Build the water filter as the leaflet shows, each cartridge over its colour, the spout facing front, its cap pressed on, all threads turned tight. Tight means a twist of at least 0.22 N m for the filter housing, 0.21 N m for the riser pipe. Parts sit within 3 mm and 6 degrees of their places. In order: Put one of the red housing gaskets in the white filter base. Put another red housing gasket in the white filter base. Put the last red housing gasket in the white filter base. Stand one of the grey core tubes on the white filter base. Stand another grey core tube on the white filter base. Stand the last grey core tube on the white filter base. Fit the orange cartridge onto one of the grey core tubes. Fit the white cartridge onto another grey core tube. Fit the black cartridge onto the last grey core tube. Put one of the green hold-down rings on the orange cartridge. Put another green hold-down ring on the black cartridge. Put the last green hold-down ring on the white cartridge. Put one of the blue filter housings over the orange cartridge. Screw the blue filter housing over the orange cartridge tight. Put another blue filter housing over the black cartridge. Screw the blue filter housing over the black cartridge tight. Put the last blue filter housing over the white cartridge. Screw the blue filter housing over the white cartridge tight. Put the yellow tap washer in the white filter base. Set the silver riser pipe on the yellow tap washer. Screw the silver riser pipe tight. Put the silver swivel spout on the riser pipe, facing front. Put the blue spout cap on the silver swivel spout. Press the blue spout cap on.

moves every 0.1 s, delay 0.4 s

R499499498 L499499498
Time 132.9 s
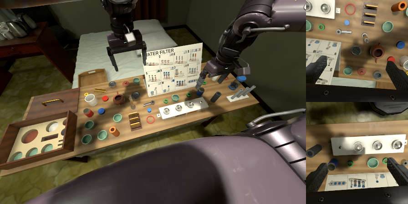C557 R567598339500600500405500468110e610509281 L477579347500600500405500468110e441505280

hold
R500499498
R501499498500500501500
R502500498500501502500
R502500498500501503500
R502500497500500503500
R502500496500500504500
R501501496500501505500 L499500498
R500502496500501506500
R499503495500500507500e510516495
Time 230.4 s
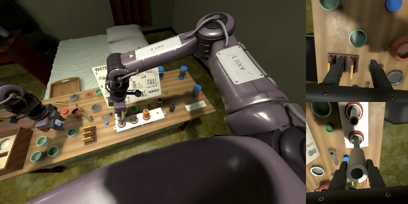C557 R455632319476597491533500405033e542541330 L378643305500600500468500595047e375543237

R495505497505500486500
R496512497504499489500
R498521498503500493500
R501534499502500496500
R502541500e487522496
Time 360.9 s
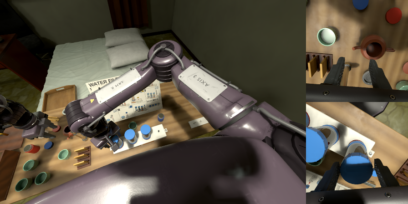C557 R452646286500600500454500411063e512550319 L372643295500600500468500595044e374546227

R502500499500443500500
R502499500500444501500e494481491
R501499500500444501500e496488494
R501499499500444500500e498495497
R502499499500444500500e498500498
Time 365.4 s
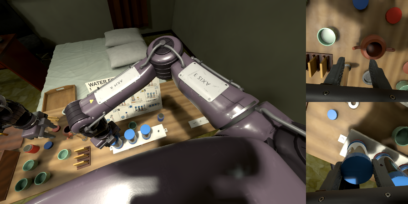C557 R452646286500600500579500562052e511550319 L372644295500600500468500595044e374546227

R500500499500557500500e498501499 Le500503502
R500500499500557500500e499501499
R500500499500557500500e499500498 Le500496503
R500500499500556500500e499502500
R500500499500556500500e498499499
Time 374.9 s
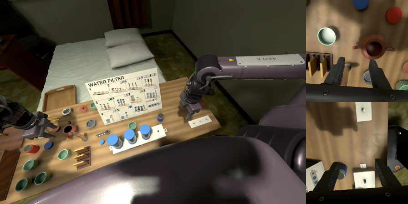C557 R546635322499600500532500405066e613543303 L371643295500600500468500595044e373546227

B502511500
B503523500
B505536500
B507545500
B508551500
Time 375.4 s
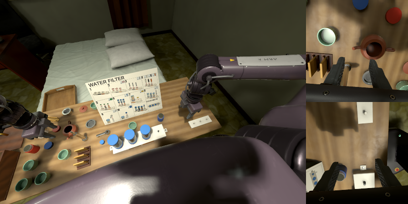C557 R546635322500600500532500405066e611543303 L371643295500600500468500595044e371546226

B508554500
B508555500
B507551500
B506545500
B505537500
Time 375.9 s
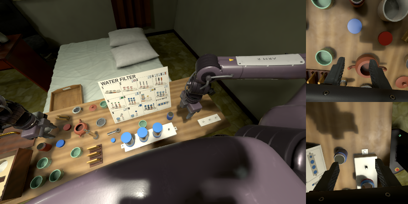C557 R546634322500600500532500405066e610543303 L371644295500600500468500595044e370546226

B504527500
B503515500
hold
hold
hold
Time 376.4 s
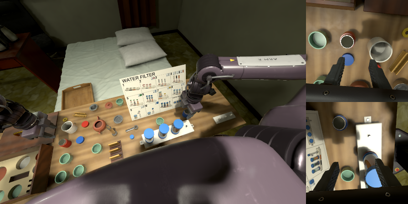C557 R547634322501600500532500405066e614543303 L372643295500600500468500595044e373546227

hold
hold
hold
hold
hold
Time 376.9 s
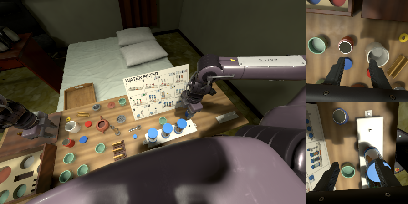C557 R546635322500600500532500405066e612543303 L371643295500600500468500595044e372546226

hold
R508499507 L497503507500501500500
R515498516 L492508515500502500504
R524498526 L487513526500503500500
R532498533 L482517534500504500500
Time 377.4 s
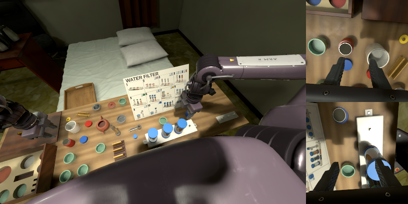C557 R546634322500600500532500405066e613543303 L371643295500600500468500595044e373546227

R536498535 L481518538500504500500e512513547
R538499534 L481519539501504501500
R539500532 L480520538501505501500
R540501530 L480519536500505500500
R542502528 L484516529500504500500
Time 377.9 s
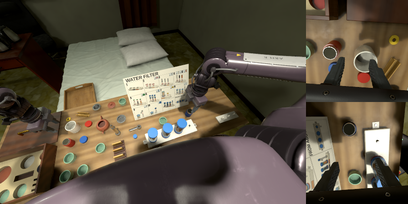C557 R558634335500600500532500405066e618546297 L364650308500600499473501596046e376548245

R543504526 L489512521501502501500
R544506523 L494506510501501501500
R544507522
R544508520
R545508518
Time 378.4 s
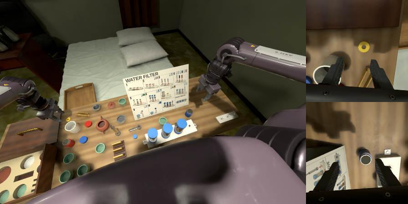C557 R580635352500600500532500405066e620548293 L354661327501600499481501598048e390560269

R545510517
R544510515
R537509511
R528506506 L501499498
R515502502
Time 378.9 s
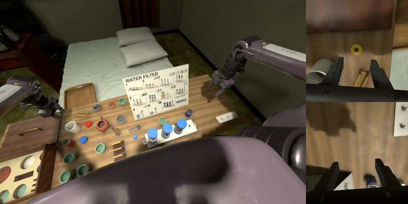C557 R604640365500600500532500405066e618549296 L353662329500600500481500598048e392561271

hold
hold
hold
hold
hold
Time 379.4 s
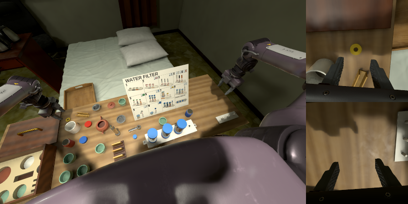C557 R619644369500600500532500405066e616549299 L353661329500600500481500598048e391561270

R499499498 L501499497
R498499498 L501499496
hold
L500500497
hold
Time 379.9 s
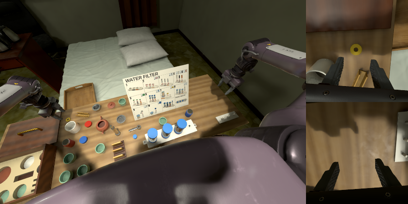C557 R619644369500600500532500405066e616549299 L353662329500600500481500598048e391561270

hold
L499512497
L497524496
L498529496
L499527497
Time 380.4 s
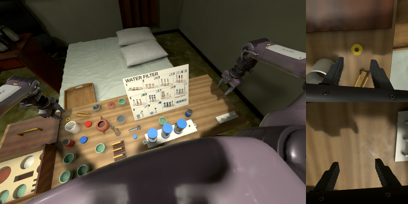C557 R619644369500600500532500405066e616549299 L353662328500600500481500598048e391561270

L500522498
L501516498
L502508497
L501502497
hold
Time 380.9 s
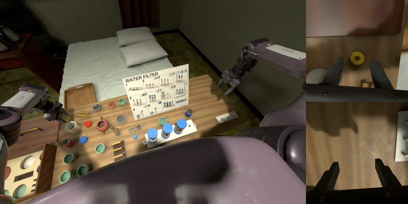C557 R619644369500600500532500405066e616549299 L352675328500600499481501598048e400575275

L500499497500500500478
hold
hold
hold
hold
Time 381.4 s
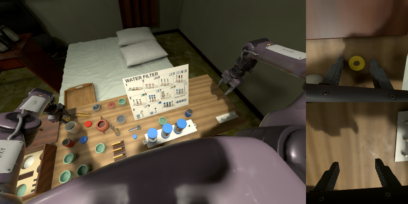C557 R619644369500600500532500405066e616549299 L352678328500600500481500598048e402578275

hold
L501499497500500500496
hold
hold
hold
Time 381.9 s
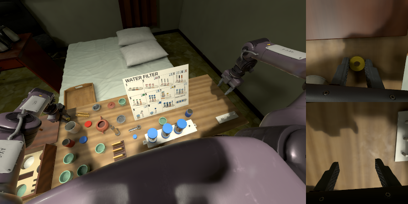C557 R619644369500600500532500405066e616549299 L352678328500600500481500598029e402578275

hold
L501499496
hold
hold
L501489496
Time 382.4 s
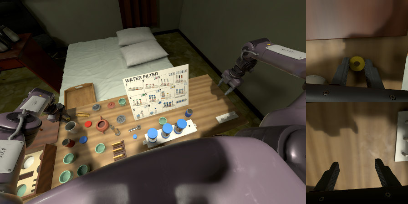C557 R619644369500600500532500405066e616549299 L351678328500600500481500598028e402578275

L501478496
L501467497
L505462497
L518464498
L533471500
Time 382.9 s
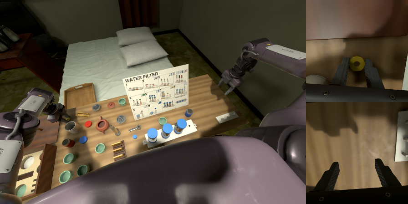C557 R619644369500600500532500405066e616549299 L351675328500600500481500598028e399573274

L543480502e488480487
L548490503500500499500e495487494
L549499503
L546505503
L537508502
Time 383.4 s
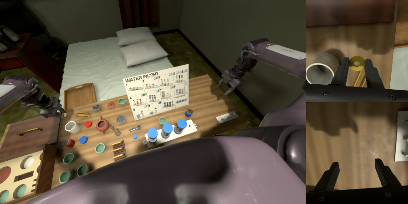C557 R619643369500600500532500405066e616549299 L361657329499600500481500598028e386557264

L526507501
L513503500
L504501499
hold
hold
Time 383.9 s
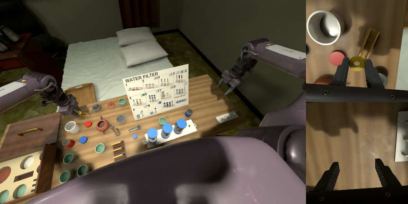C557 R619644369500600500532500405066e616549299 L384658331500600500481500598028e386557264

hold
hold
L499500499
L498500500
hold
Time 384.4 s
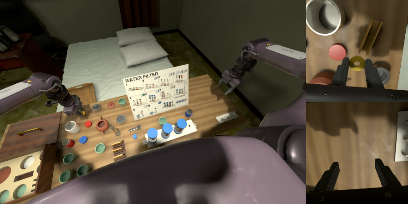C557 R619644369500600500532500405066e616549299 L386659331500600500481500598028e386557264

hold
hold
B500498500
B499490500
B497479501
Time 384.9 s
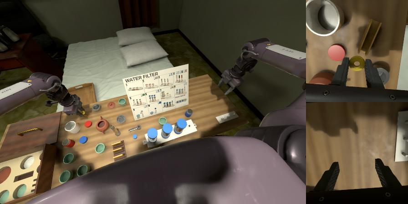C557 R619644369500600500532500405066e616549299 L386659332500600500481500598028e386557264

B495467501
B494458501
B493451501
B492448501
B492448501
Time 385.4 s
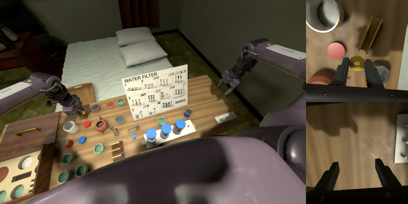C557 R620643369501600500532500405066e620549300 L387660332501600500481500598028e390557265

B493450501
B494454501
B495461501
B496471501
B497482500
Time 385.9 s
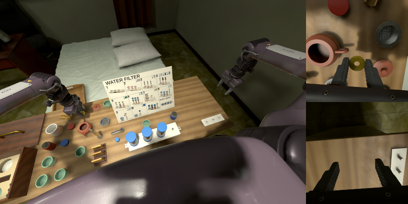C557 R619644369500600500532500405066e618549300 L386659332500600500481500598028e388557265

B499493500
hold
hold
hold
hold
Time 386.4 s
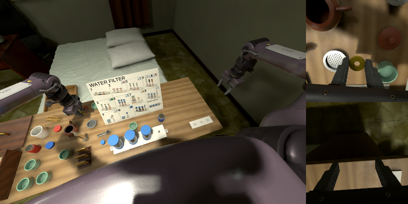C557 R617644369500600500532500405066e614549298 L385659331500600500481500598028e384557264

hold
hold
hold
hold
L507493495
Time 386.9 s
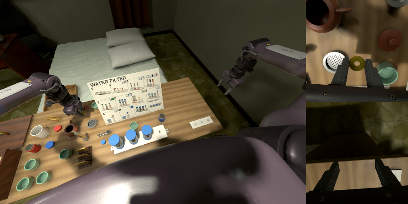C557 R619644369500600500532500405066e616549299 L386659332500600500481500598028e386557264

L517484491
L527474487500499500500
L533468483
R500499498 L536467482500499500500e495482492
L538470483500498500500e499477497
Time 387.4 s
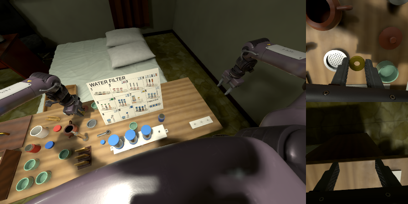C557 R619644369500600500532500405066e616549299 L389657331500600500481500598028e385556262

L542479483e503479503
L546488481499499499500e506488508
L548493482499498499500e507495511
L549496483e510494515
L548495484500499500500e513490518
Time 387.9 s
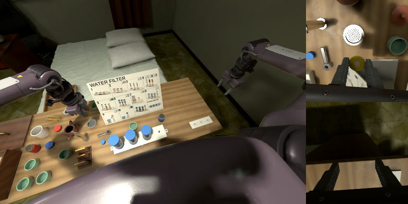C557 R619643369500600500532500405066e616549299 L408641323499600501478499598028e382545258

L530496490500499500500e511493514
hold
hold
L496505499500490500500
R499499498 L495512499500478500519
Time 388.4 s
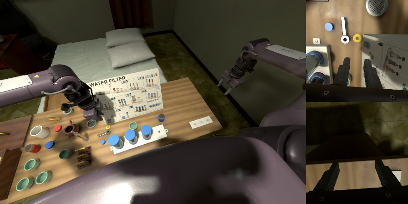C557 R619644369500600500532500405066e616549299 L434638314500600500476500597025e387541265

L493519499500466499500
L491524499500456499500
L489527499500452500500e499518500
L489527500500451501500
L489527500501450500500
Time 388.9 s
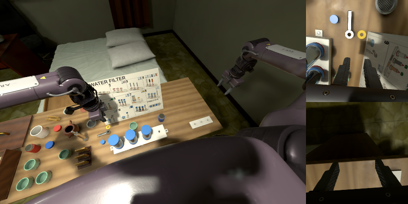C557 R619644369500600500532500405066e616549299 L433640314500600500461500592025e387543265

L490526500501452500500
L491521499500460500500
L494515499500470500500e501510500
L496508499500483500500
hold
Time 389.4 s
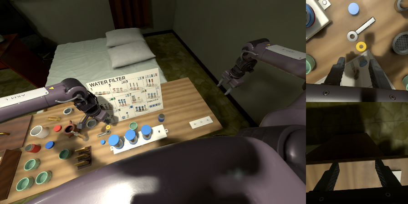C557 R619644369500600500532500405066e616549299 L427657315500600500402500518044e385557262

hold
hold
L500500499501501500495
L500502499
L500513498
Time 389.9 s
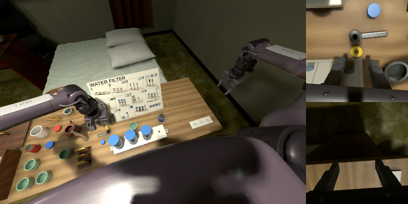C557 R619644369500600500532500405066e616549299 L425662315500600500402500480044e385560262

L500524499
L500529499
L500528499
L500521499
L499512499
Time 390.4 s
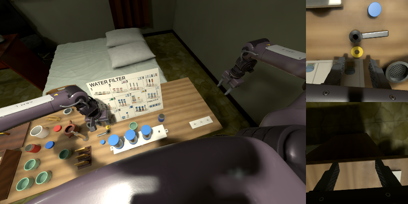C557 R619644369500600500532500405066e616549299 L425667315500600500402500481039e386563263

L499505498
hold
L499499499500500500487
hold
hold
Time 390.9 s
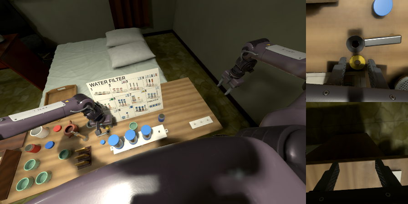C557 R619644369500600500532500405066e616549299 L425678315500600500402500481039e388568264

hold
hold
L500500499
hold
hold
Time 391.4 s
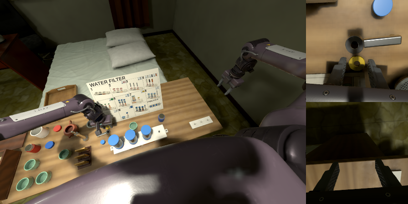C557 R619644369500600500532500405066e616549299 L425678315500600500402500481039e388568264

hold
hold
L499489499501500500496e499492502
L499478499
L500468499500499500500
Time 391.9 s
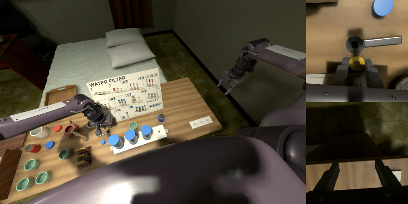C557 R619644369500600500532500405066e616549299 L425678315500600500402500481029e388568265

L503464497499501500500
L519468498500509500500
L536475499500516500500
L546482501499519500500e520491527
L548486503500520500500
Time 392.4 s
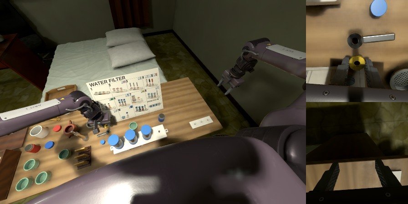C557 R619643369500600500532500405066e616549299 L426667315500600501402500481029e385561263

L549488504500520500500
L549490505500519500500
L548491506500519500500
L549492506500519500500
L550494506500519500500e541496525
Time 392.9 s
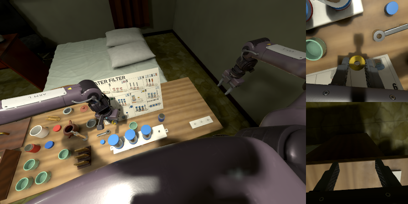C557 R619643369500600500532500405066e616549299 L447655316500600501401500512029e395557275

L550496504500520500500e543497522
L549498502501521500500e544499519
L550501499501521499500e545500516
L549504494500523499500
L547504489500525500500
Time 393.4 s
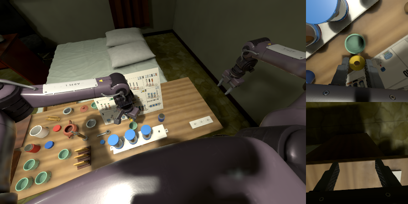C557 R618643369500600500532500405066e616548299 L475652320499600500412500547029e416556289

L542506478500527500500
L535507469501527500500
L523506468501522500500
L511504473500515500500
L504502484499507499500
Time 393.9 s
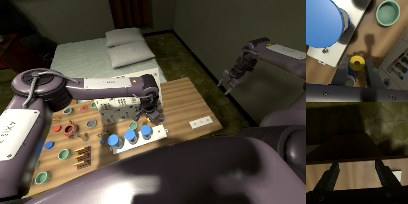C557 R618643369500600500532500405066e615549299 L501654317500600500441500581029e439557295

hold
L499499499500500500500
hold
L500502499
L500514499e505505499
